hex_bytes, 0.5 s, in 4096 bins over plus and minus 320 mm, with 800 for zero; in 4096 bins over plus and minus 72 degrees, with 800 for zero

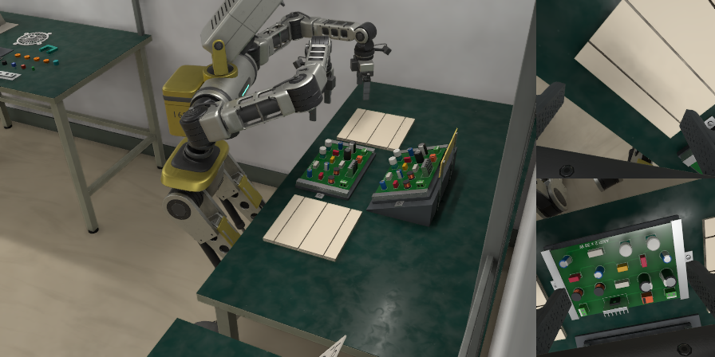R 116 950 1680, 0 100 0, 44 0 90, 110. L 285 1020 1932, 0 100 0, 6 0 -100, 110. Base. Camera 1936, -3 59 81, 100 5 0

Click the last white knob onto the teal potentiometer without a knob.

done
